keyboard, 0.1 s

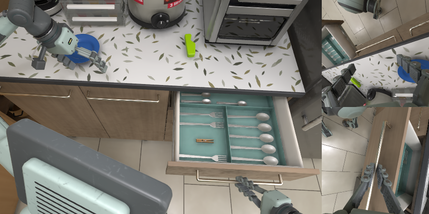R 287 746 88, -32 75 58, 4 -60 80, 10. L -216 556 411, 33 94 5, -91 30 29, 116. Camera 847, 2 89 45, 100 -2 0

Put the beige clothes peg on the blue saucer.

R> x10 L> d9 f2 s4 e1
